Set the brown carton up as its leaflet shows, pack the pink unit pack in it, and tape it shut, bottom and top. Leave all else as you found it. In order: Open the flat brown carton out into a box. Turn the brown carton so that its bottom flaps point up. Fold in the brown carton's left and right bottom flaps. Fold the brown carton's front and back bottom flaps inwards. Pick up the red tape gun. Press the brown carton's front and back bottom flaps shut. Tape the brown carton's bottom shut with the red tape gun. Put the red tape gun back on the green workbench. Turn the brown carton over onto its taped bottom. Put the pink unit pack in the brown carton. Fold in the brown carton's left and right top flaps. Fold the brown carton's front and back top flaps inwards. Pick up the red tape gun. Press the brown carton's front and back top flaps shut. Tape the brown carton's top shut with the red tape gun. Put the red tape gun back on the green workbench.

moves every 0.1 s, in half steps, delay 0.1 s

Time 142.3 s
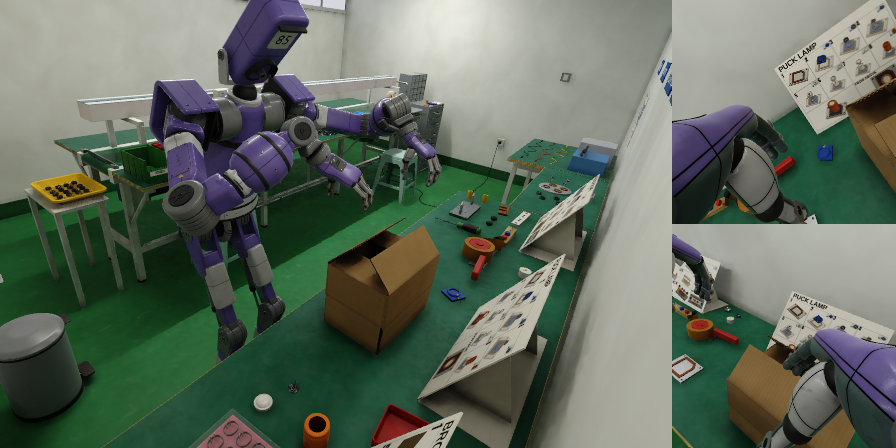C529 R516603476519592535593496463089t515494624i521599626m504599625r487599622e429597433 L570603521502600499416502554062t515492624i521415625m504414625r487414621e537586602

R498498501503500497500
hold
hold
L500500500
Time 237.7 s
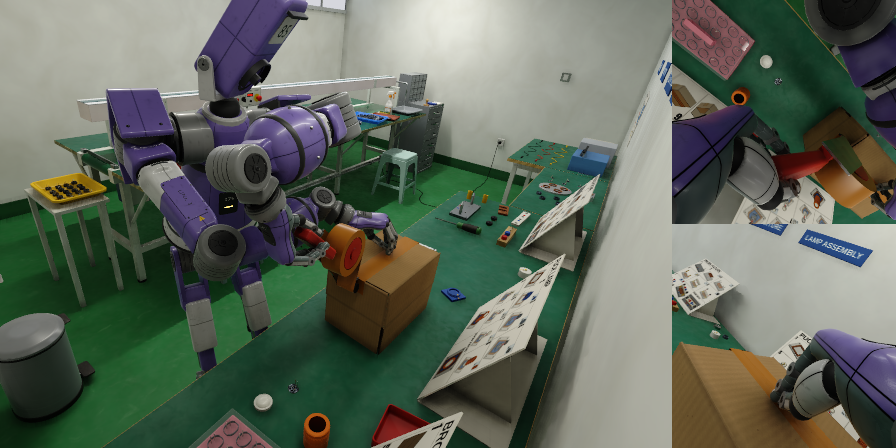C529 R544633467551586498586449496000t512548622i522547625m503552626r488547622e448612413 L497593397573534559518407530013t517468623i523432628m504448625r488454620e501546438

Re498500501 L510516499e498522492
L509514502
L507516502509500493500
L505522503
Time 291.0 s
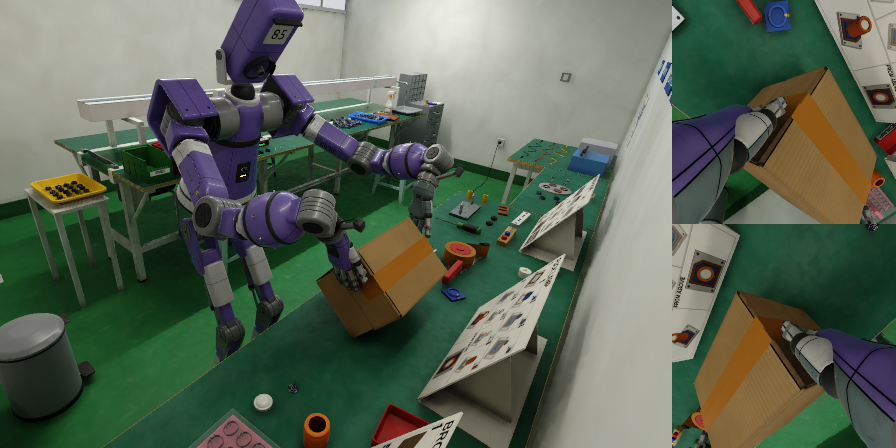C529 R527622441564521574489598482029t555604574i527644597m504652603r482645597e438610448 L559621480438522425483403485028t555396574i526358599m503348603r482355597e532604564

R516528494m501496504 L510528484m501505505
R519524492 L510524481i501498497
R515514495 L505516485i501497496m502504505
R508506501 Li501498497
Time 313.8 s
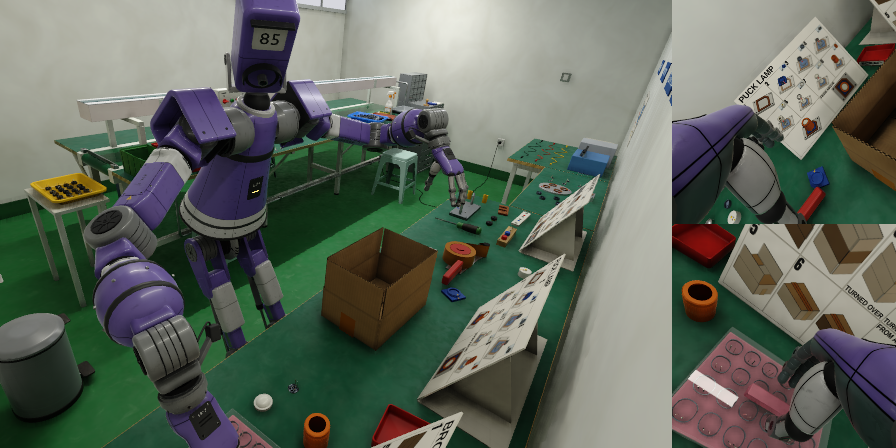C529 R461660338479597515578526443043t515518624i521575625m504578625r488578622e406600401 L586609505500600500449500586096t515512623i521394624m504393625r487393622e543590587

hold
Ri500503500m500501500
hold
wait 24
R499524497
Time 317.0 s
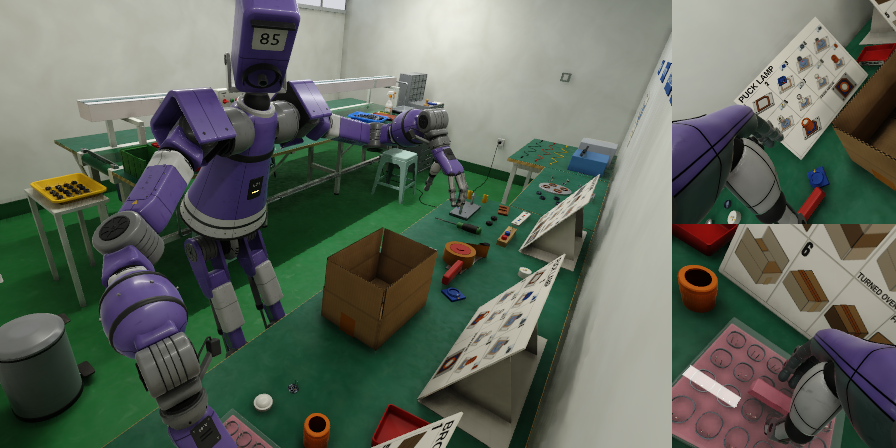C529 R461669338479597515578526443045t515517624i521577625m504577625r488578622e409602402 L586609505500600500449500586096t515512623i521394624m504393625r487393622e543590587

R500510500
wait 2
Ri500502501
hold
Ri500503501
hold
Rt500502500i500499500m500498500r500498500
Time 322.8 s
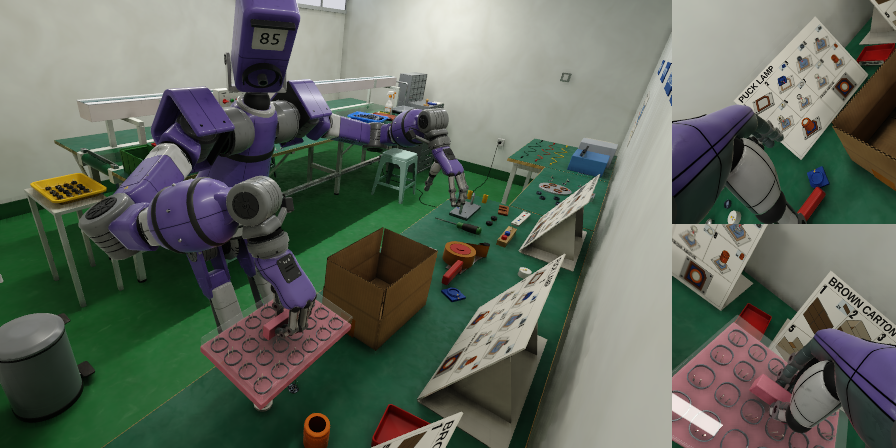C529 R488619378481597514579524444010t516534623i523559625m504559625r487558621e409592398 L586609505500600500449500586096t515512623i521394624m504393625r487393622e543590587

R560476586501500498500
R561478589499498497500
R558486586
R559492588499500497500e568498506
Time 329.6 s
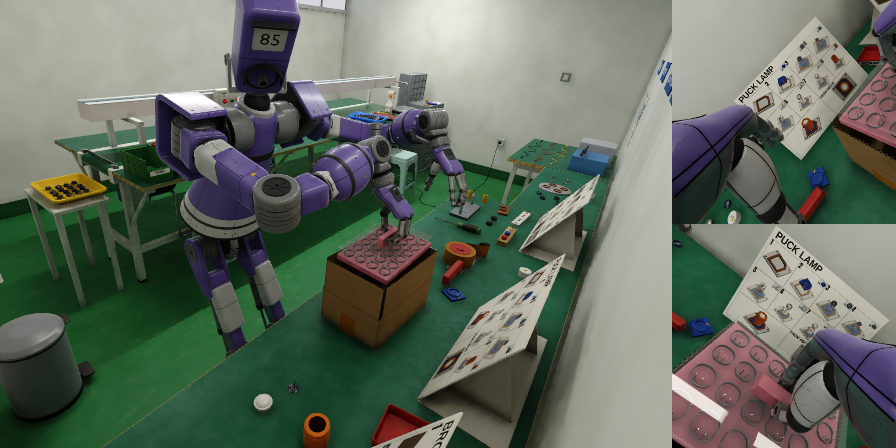C529 R544622463489599508581514444010t515533624i520559625m505558625r487557622e476586421 L586609505500600500449500586096t515512623i521394624m504393625r487393622e543590587

R501562498
R501568498498498499500
R500572500
R500576500500500500500e488532504
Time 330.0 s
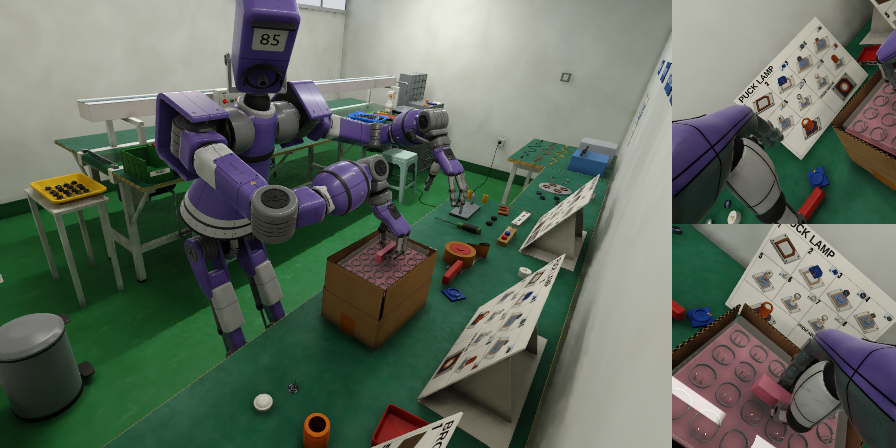C529 R545635463488599508582514444010t515533624i520559625m505558625r487558622e474592422 L586609505500600500449500586096t515512623i521394624m504393625r487393622e543590587

R500578500e489532507
R500576500e488534508
R499580502e489538511
R500574500e489534511
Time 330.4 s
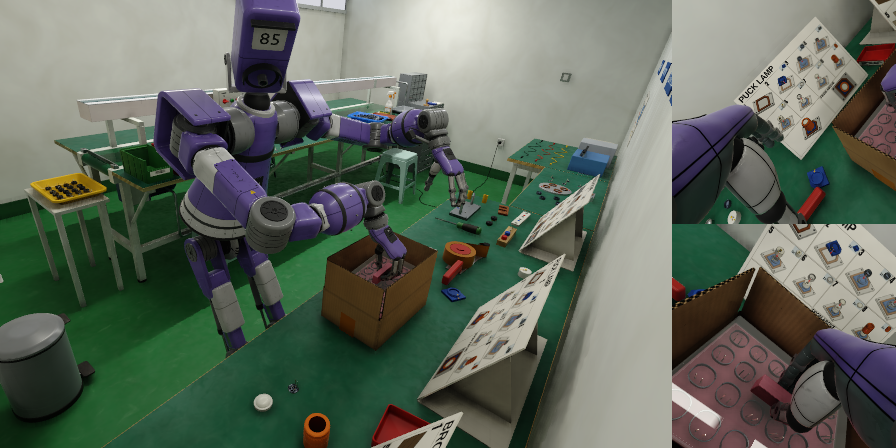C529 R545652463488599508582514444010t515533624i520559625m505558625r487558622e472599423 L586609505500600500449500586096t515512623i521394624m504393625r487393622e543590587

R498566499e492530510
R500554500e492524510
R500546500e495520509
R500534500e495514507
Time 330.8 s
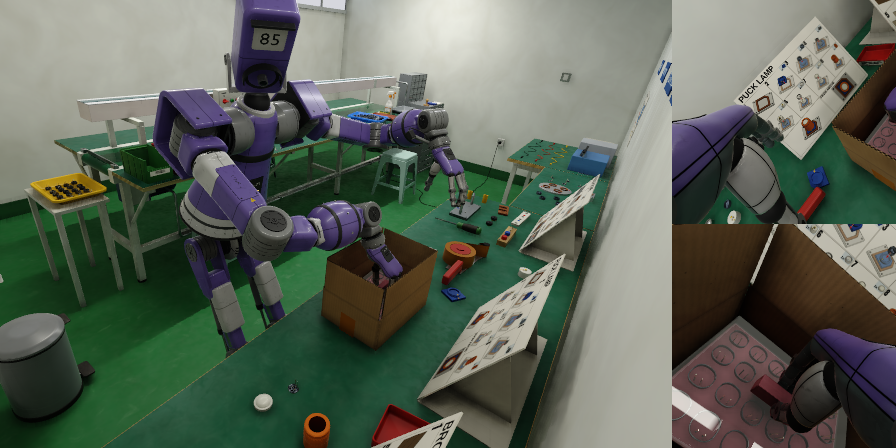C529 R545666463488599508582514444010t514533624i520559625m505558625r487558622e470606426 L586608505500600500449500586096t515512623i521394624m504393625r487393622e543590587

R498520499t502527489e497508503
R500504500
hold
hold
hold
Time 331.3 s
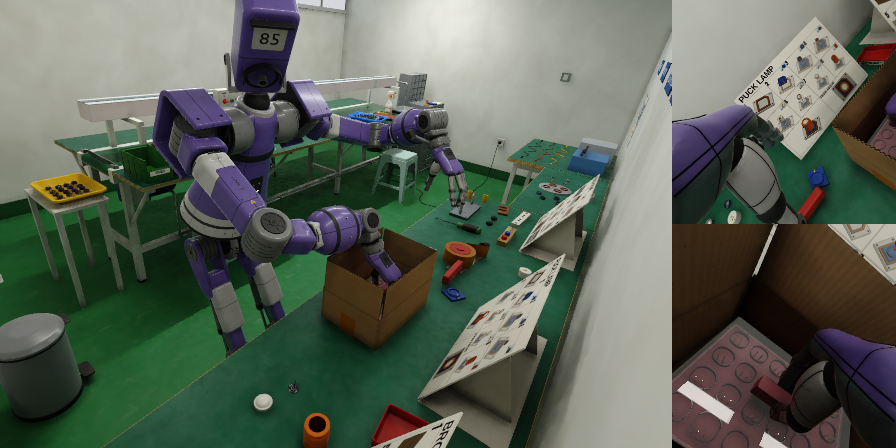C529 R545669463488599508582514444010t515533624i519558625m505558624r487557621e470608427 L586609506500600500449500586096t515512623i521394624m504393625r487393622e543590587

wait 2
Rt502527490i500482492m500493497
R500502500t501513496i501491497m500496499r500499500
Rt500499500i501500500m500499500r500501500
Ri500501500m500501500
Rt500499500i499502500m500502500r500502500
Rt500499500i499502500m500503500r500503500
Rt500497500i500503500m500504500r500504500
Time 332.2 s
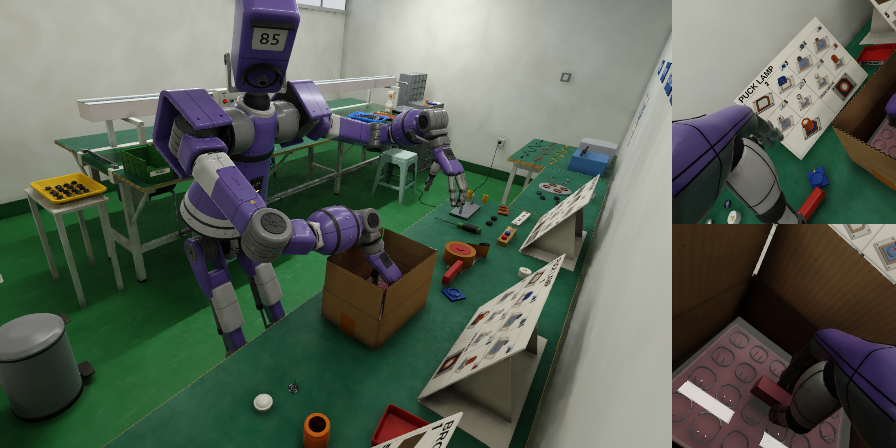C529 R545669463488599508582514444014t515530624i519560625m505559625r487558621e470608427 L586609505500600500449500586096t515512623i521394624m504393625r487393622e543590587

Rt500492500i501509500m500509500r500512500
Rt500492500i501510500m499510500r500512500
Ri501508500
Ri501506500
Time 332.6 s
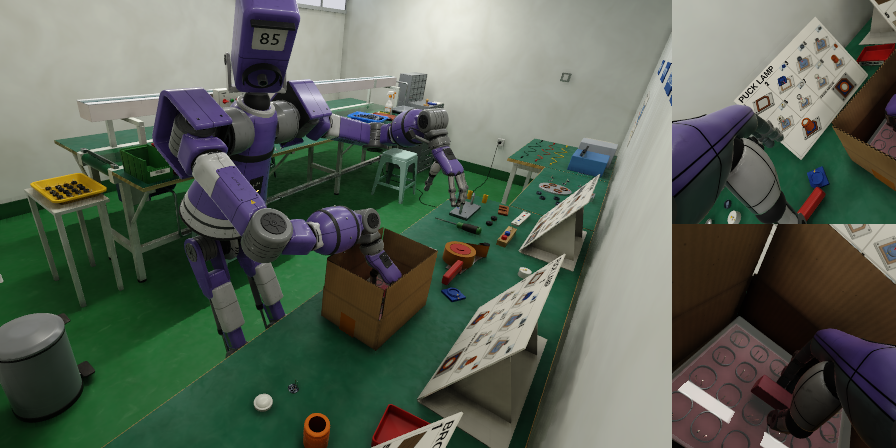C529 R545669463488599508582514444029t515524624i520568625m505568625r487569622e470608427 L586609505500600500449500586096t515512623i521394624m504393625r487393622e543590587

hold
Rm500501500
Ri501502501m500501501
Ri501502501
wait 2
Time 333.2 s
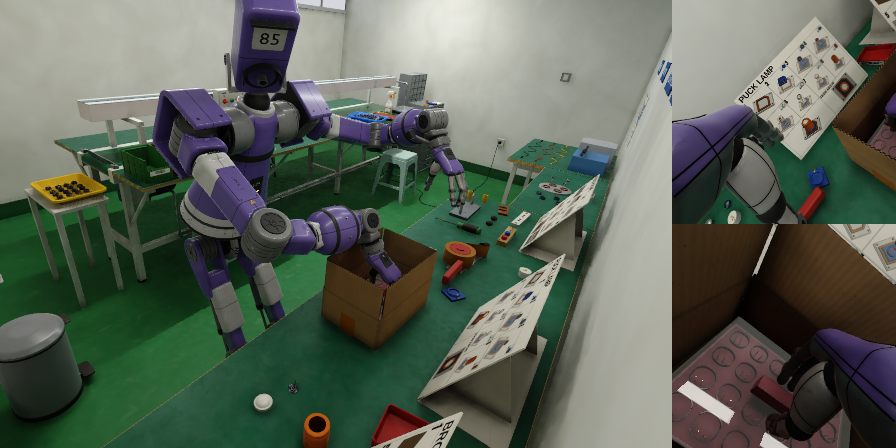C529 R545669463488599508582514444036t515521624i522573625m504573626r487573621e470608427 L586609505500600500449500586096t515512623i521394624m504393625r487393622e543590587

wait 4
R500462500i500502500
R500420500
R503398499i499499500e511452481
R500396500e515448482
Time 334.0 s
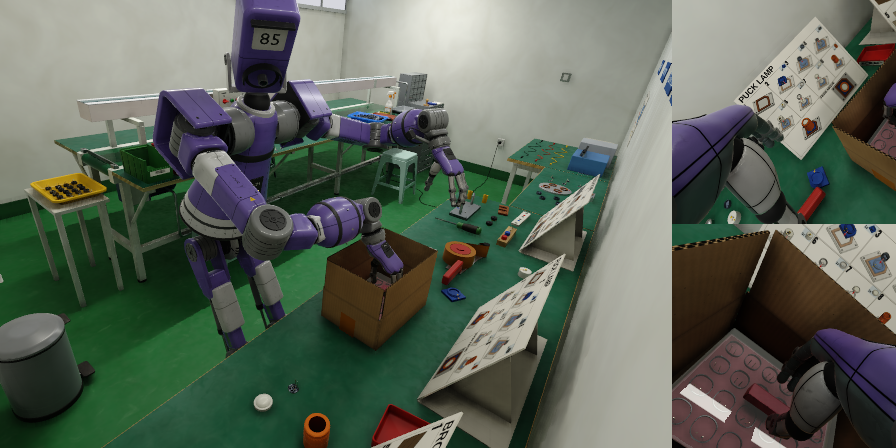C529 R545658463489599508582514444037t515521624i522574625m504572626r487573621e470605425 L586609505500600500449500586096t515512623i521394624m504393625r487393622e543590587

R500398500i500498500e516450487
R500398500e514452490
R502398501e515450493
R502404501
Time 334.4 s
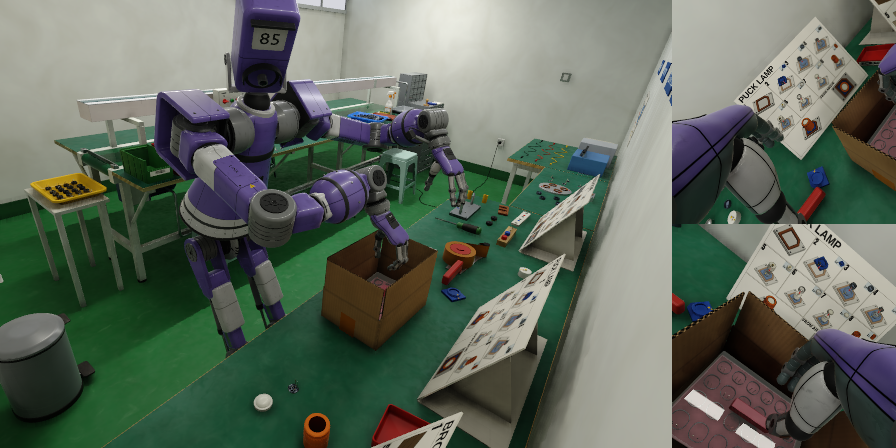C529 R545637462489599508582514444036t515521624i521572626m504572626r487573621e473595422 L586608505500600500449500586096t515512623i521394624m504393625r487393622e543590587

R500442500
R500476500
hold
hold
hold
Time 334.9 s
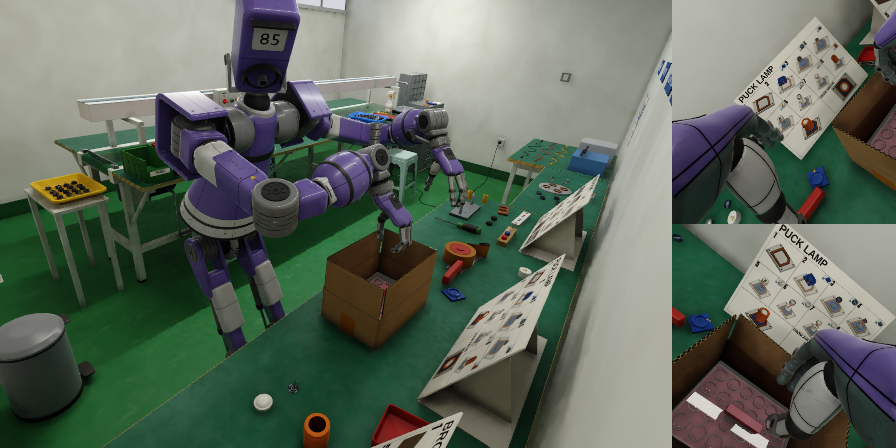C529 R545626462488599508582514444036t515521624i521572626m504572626r487573621e475588421 L586609505500600500449500586096t515512623i521394624m504393625r487393622e543590587

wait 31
E514501
E541502
E576505
E606506
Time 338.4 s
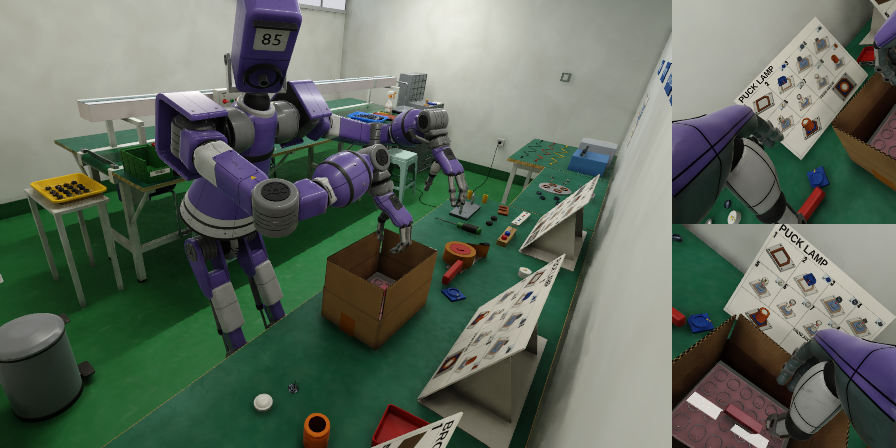C529 R545627462488599508582514444036t515521624i521572626m504572626r487573621e475588421 L586609505500600500449500586096t515512623i521394624m504393625r487393622e543590587

E625508
E627508
E611507
E579505
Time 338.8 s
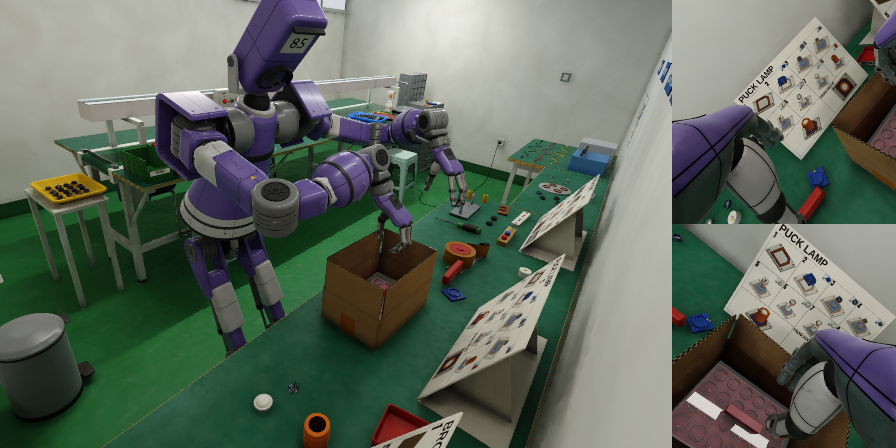C529 R545627463488599508582514444036t515521624i521572626m504572626r487573621e475588421 L586609505500600500449500586096t515512623i521394624m504393625r487393622e543590587

hold
hold
hold
hold
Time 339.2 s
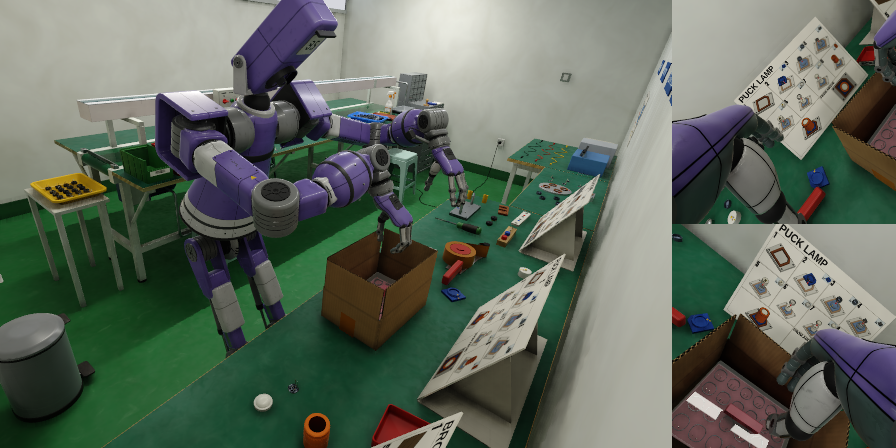C529 R545627463488599508582514444036t515521624i521572626m504572626r487573621e475588421 L586609505500600500449500586096t515512623i521394624m504393625r487393622e543590587

hold
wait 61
R485500480500494500500t500503500i500497500m500496500r500497500 L492512491503504501500t500491502i500502501m500503500r500503500
R467500460500488500500t500505500i500495500m500494500r500495500 L483522481505508502500t500489502i500505501m500506500r500505500
R460502448500486500500i500495500m500494500r500495500 L478528475505510502500t500490501m500506500
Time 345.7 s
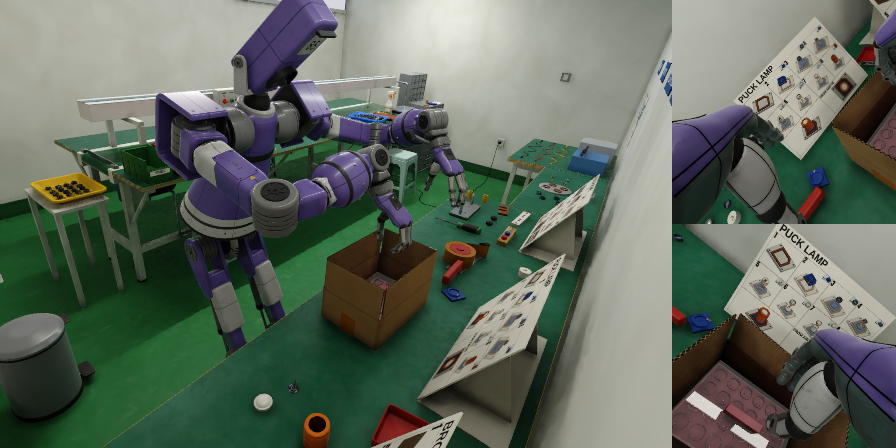C529 R544627461488599507583514445034t515522624i521572626m504572626r487572621e474588420 L586609505500600501450499586096t515511623i521395624m504394625r487394622e543591586

R460502448500488500500t500504500i500494500m500494500r500495500 L481526476505508502500t500494500i500506500m500506500r500504500
R461500451500488500500t500504500i500494500m500494500r500495500 L481528478505508502500t500495500i500505500m500506500r500504500
R459500450500486500500t500504500i500494500m500494500r500495500e440494458 L481528478505508502500t500494500i500505500m500506500r500504500
R459500450500486500500t500504500i500494500m500494500r500495500e439492461 L480528478505510502500t500493500i500505500m500506500r500504500
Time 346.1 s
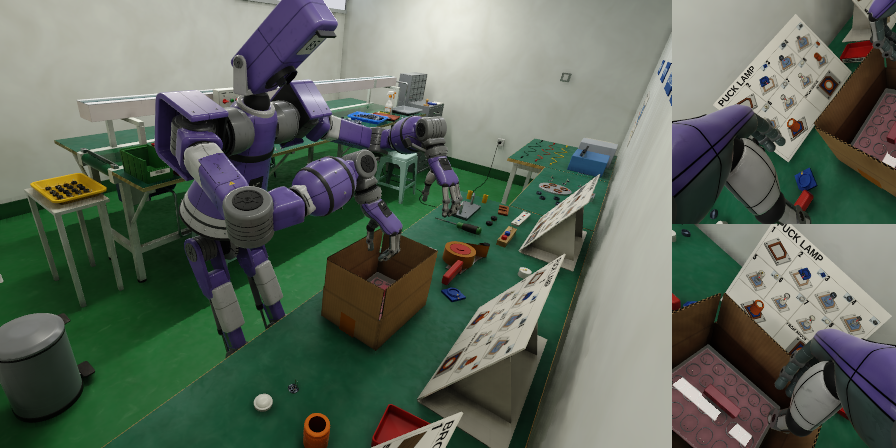C529 R535627450488599506587514453021t515527624i521564626m504563626r487565622e462589410 L581615500498600505456495589082t515499624i521403625m504402625r487400622e544594582

R458502449501486502500t500504500i500494500m500494500r500495500e437494466 L479528477506510504500t500493500i500505500m500506500r500504500
R460502450501486502500t500504500i500494500m500494500r500495500e437496471 L481526476506508504500t500494500i500505500m500505500r500504500
R460502450500486500500t500504500i500494499m500494499r500495500e436496473 L481528478505508502500t500495500i500505500m500505500r500504500
R462506453500488500500t500504500i500494499m500495499r500495500e439498476 L482532479505508502500t500496500i500505500m500505500r500504500
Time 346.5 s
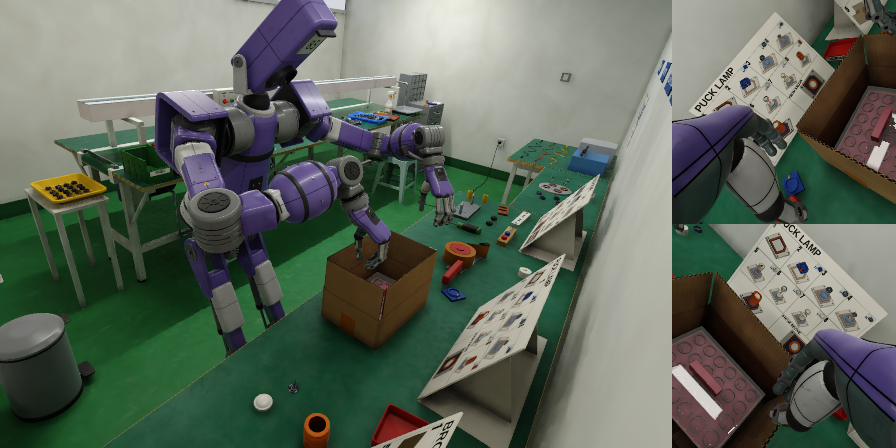C529 R527627439487599505592514463009t515532624i521557626m504556626r487559622e449588403 L577621495497600509462490592067t515491624i521409625m504410625r487405622e545597578

R463512455500490500500t500505500r500495500 L480538480503508503500t500496500i500505500m500505500r500504500
R472530466500490500500t500505500i500497500r500495500 L486548482503506501500t500497500i500505500m500505500r500504500
R484548479t500505500 L489560485503506501500t500497500i500505500m500505500r500504500
R498556495501496502500t500505500 L487564486t500497500i500505500m500505500r500505500
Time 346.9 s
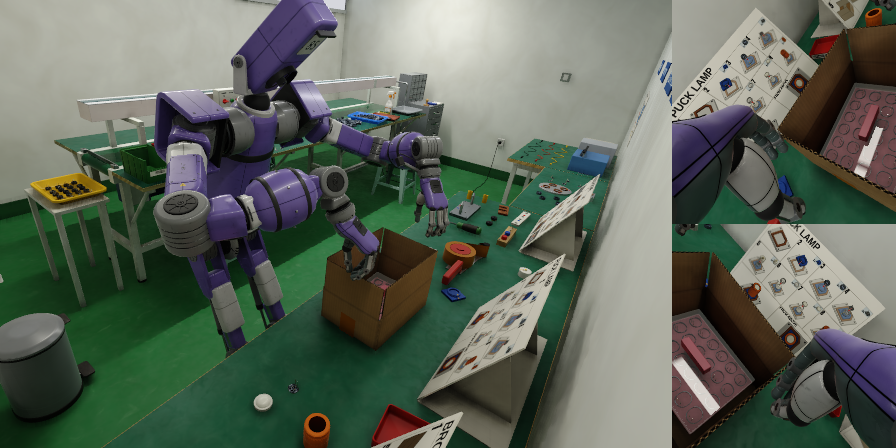C529 R520630431487599504595513470000t515538624i521551625m504551625r487552622e437589399 L573629491496599512467487594056t515486624i521416625m504416625r487410622e545600575

R512552512t500503499m500499500 L482556479t500497500i500505500m500505500r500504500
R526538530t501513495i499492497m500496499 L471538469t500497500i500505500m500505500r500505500
R537524540t503524489i498486494m501493497 L463524460t500497500i500505500m500505500r500505500
R542518545t504530484i498482491m501491495 L456520454t500497500i500505500m500505500r500505500
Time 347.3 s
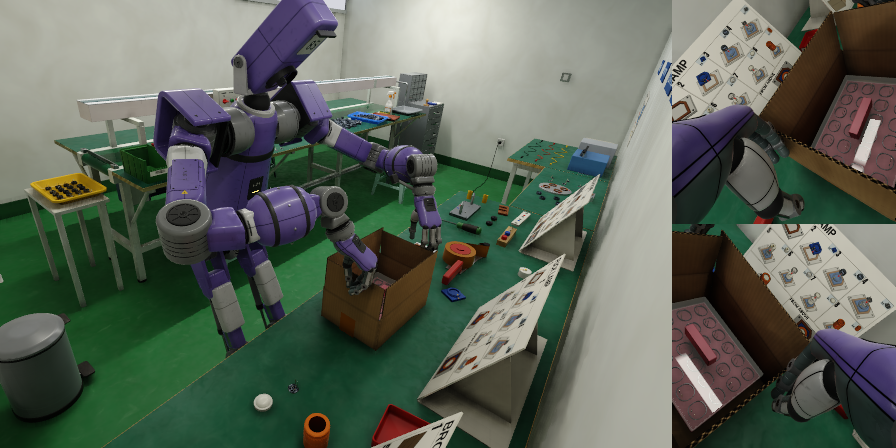C529 R521640432486599504595514472000t515541624i521550625m504550625r487551622e438594401 L570640487496599513468486594045t515483624i521423625m504422625r488416622e543606572

R543524549t505529485 L454526450t500497500i501504500m500505500r500505500
R540534546e549518527 L456534454t500497500i501504500m500504500r500505500
R539542544e543520527 L460542459t500497500i501503501m500504500r500505500
R534552538e534526529 L465552465t500496500i501502501m500504500r500505500
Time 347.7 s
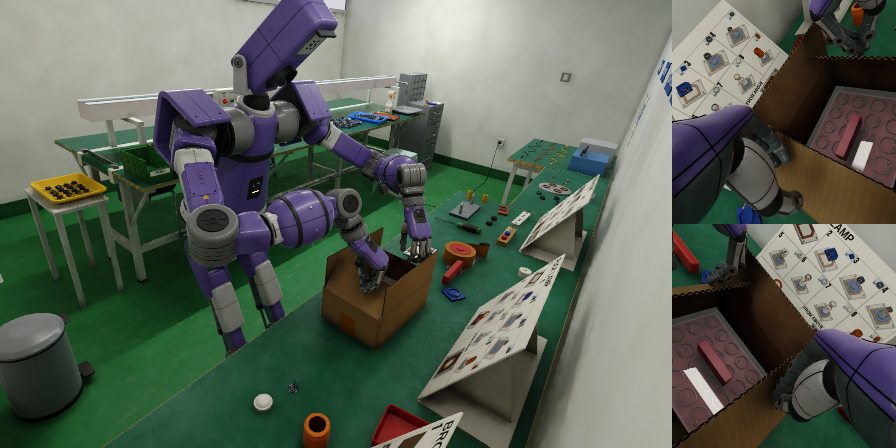C529 R530646442486599504595515472000t513543623i520549625m505549624r487551622e449598406 L561645477496599513468486594034t515480624i520433624m504429625r488422622e542611565

R529560531e527530527 L472560471t500496500i501502501m500504500r500505500
R523564527 L476566476t500496500i501503501m500504500r500506500
R519562522 L480564480t500496500i500503501m500504500r500506500
R510542513 L489542490t500496500i500505500m500503501r500506500
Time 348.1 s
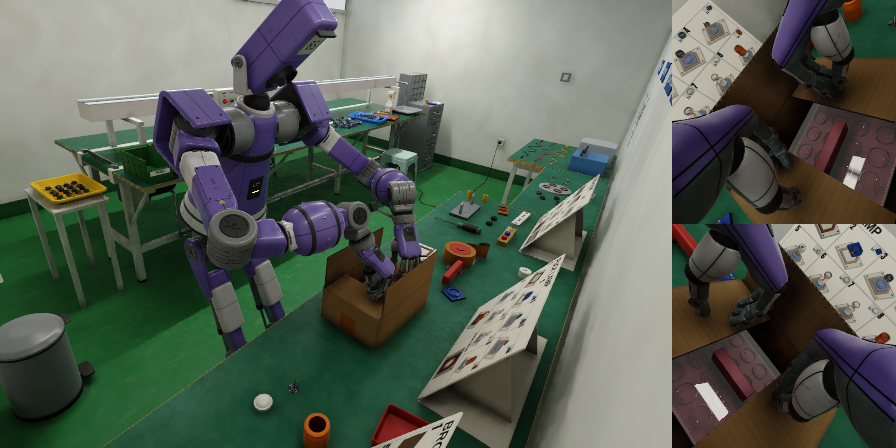C529 R536657449486599504595515472000t513544623i520549625m505549624r487551622e455603412 L555657471496599513469486594024t515475624i521438625m504435624r488429622e539617560

Rm500493496 Lt500496500i500506500m500504501r500505500
Lt500495500i500506500m500505500r500504500
Lt500495500i500506500m500505500r500505500
Lt500495500i500506500m500506500r500505500
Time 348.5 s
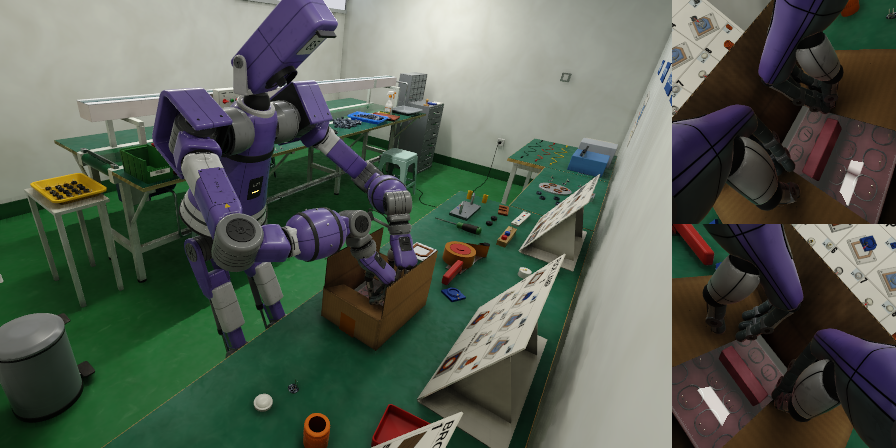C529 R537662450486599504595514472000t514544623i520550625m505549624r488548620e457606414 L554662469496599513469487594013t515470624i521444626m504439626r488436621e537619559

Lt500495500m500505500r500505500
Lt500495500m500506500r500505500
R496496495 L504496505t500495500m500505500r500505500
R486462484 L514464516t500495500r500505500
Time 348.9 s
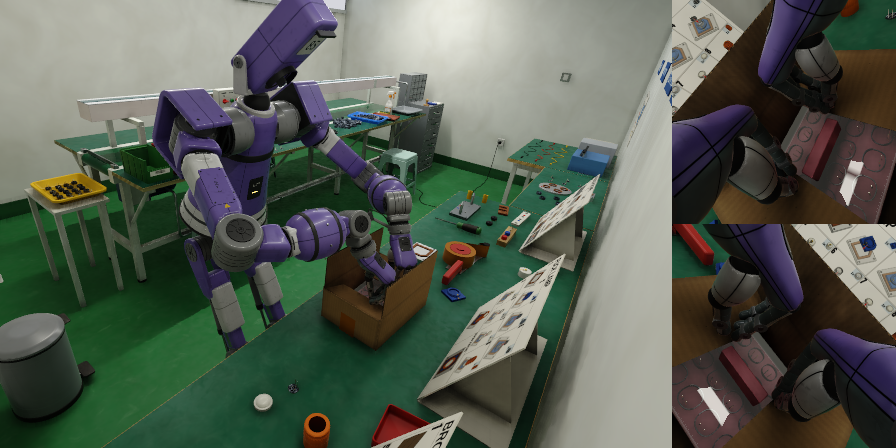C529 R537662450486599504595514472000t514545623i520550625m505549624r488548620e457606414 L554662469496599513469487594001t515464624i521450626m504446626r488440622e537619559

R477422473 L524432524t499500500i500491501m500495500r500501500
R478398475e483448466 L523422523t500507500i500489500m500489500r500494500
R484398483e494446472 L514438516t500513500i500483499m500484500r500492499
R492394492500500500500e505446481 L508454509t500517500i500475500m500484500r500489500
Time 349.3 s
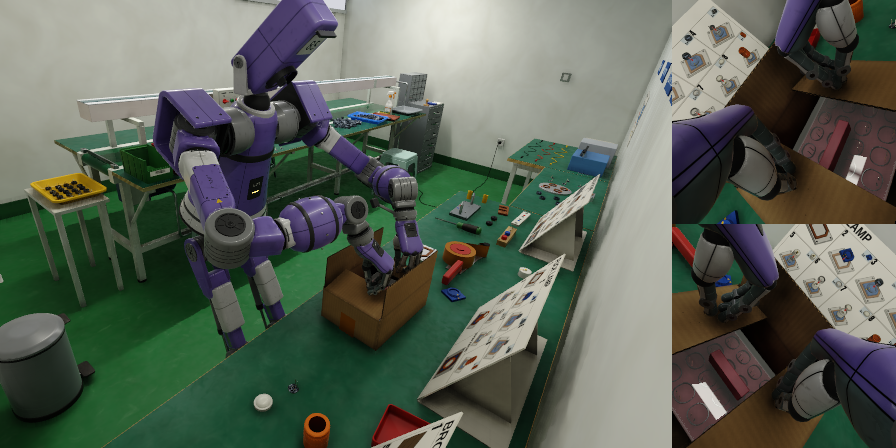C529 R534648446487599504595514472000t514545623i520550625m505549624r487550622e453600409 L557651473496599513469487594004t515463625i521444626m504444625r488442622e541614562

R494398501e510450489 L503468501500502500500t500518500i500479499m500484500r500486500
R489418514500500500500 L497476493498510501500t500518500i500484500m500482500r500483501
R481442526499502498500 L491484484496518502500t500518500i500487500m500483500r500480500
R472470541498502496500 L488490477496526500500t500518500i500486501m500482500r500483501
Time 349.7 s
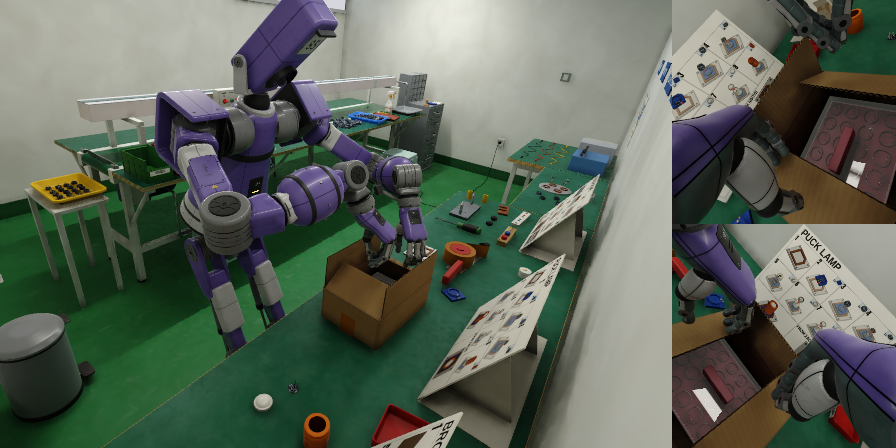C529 R532628446487599504595513472000t514545623i520550625m505549624r487550622e455590406 L558643473496599512472487595049t515485625i521418625m504422626r487425622e542611561

R465490550498502495500 L485494471494532501500t500516500i500484500m500482500r500480500
R459504555498502495500 L485498470494534501500t500516498i500488499m500483500r500483500
R456506559499502494500 L484498468492536501500i500492499r500489499
R458508558499504494500e514510511 L482498469491538500500i500495498r500493499
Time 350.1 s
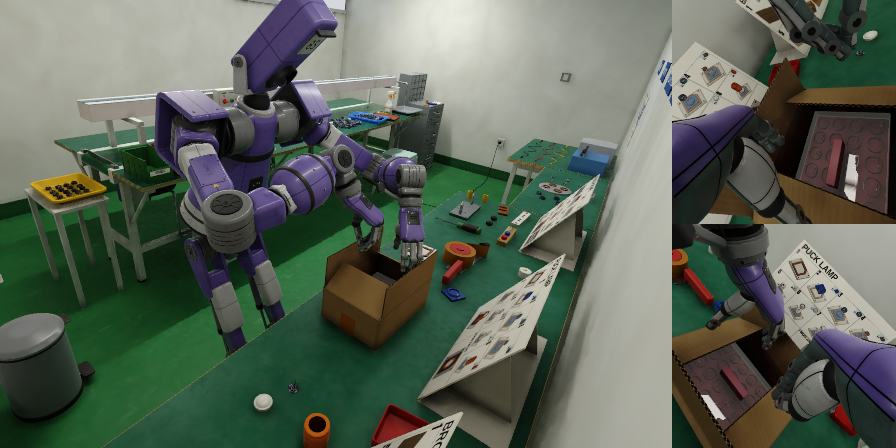C529 R525624456492600502595509470000t514545623i520550625m505549624r487550622e456590407 L555641468498600509493491599093t515507625i521399626m504399626r487400623e543611557

R459508557498504495500 L482498469491538500500r500494499
R459508557497502493500 L484498468494536501500r500495499
R459510557498502495500 L484500468494536501500r500499500
R467520545498502496500 L487506475494536501500i500496499
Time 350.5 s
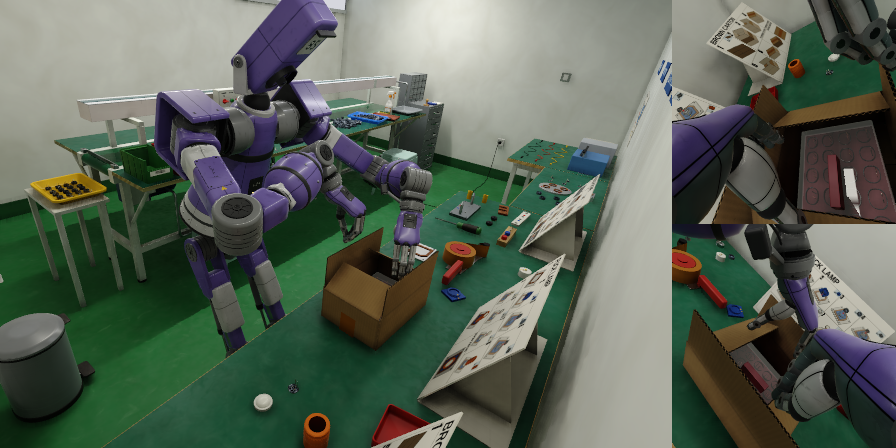C529 R516626468497600501595503468000t514545623i520550625m505549624r487550622e459593410 L551641461500600504520497598096t515512623i521398625m504394626r488392622e544611551

R475532533498502496500 L490512482496536500500
R486546519 L495522489498536501500
R495554509 L498530495498532501500
R500550500e486518497 L499536498498526501500
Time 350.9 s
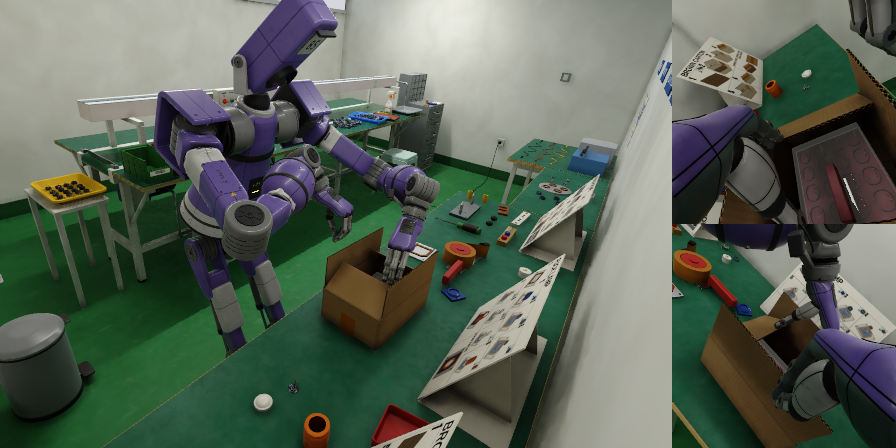C529 R510632476500600500594500466000t514545623i520550625m505549624r487550622e462599414 L549643456500600500545500589096t515512623i521394624m504394626r488393622e544611545

R504538494 L496544502500522500500m501495499
R510520489 L497548499502514499500m502494499
R515508485 L496546500m502493499
R524500476 L496538500503502501500m502490499
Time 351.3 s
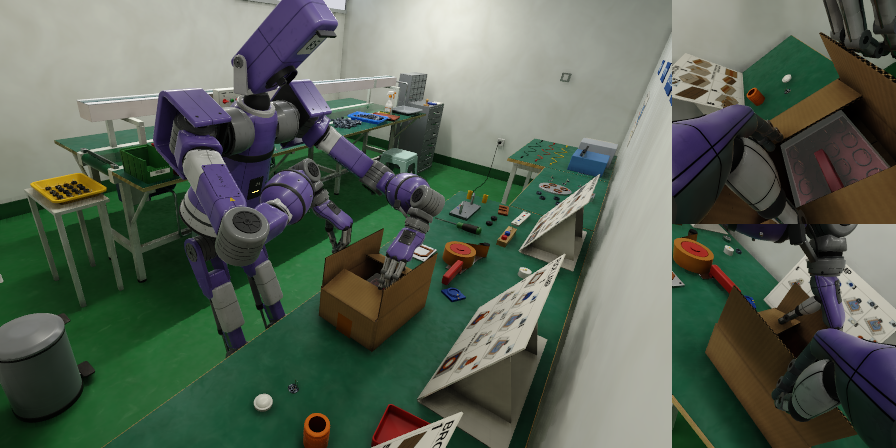C529 R511640475500600500594500466000t514545623i520550625m505549624r487550621e459602413 L550651456500600499558501581096t515513623i521394624m503400626r488393622e542613542

R532502468 L496528500m502488498
R540506463 Lt501500500m501492498
R543514459 L500504500500500500500t502500500
R539516463 L500486500m500499500
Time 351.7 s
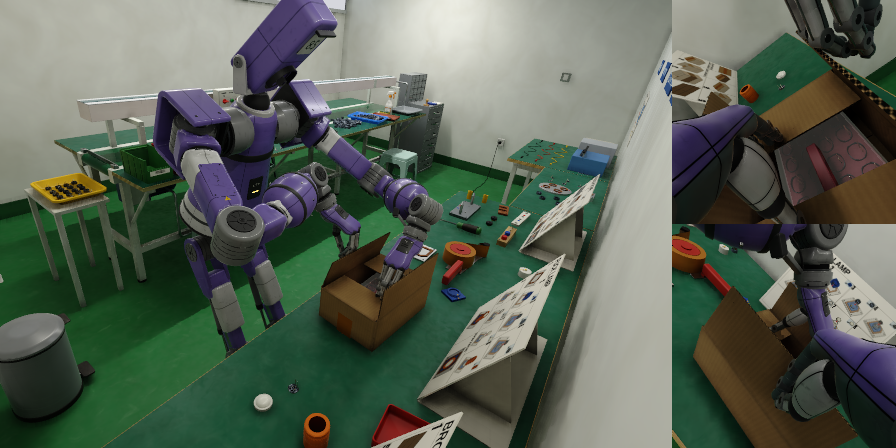C529 R517641470500600500594500467000t514545623i520550625m505549624r488547620e457601412 L549656456500600500559500580096t513513623i521394624m505390624r488393622e541615542

R531516471e492494492 L500470500500498500500t502492502i500506501m499506501r500503500
R521512482 L500456500500492500500t501489502i500508501m499510501r500505500
L501450502500490500500i500507501m499509501
R504506498 L501466502t500494500i500506500m500507501r500504500
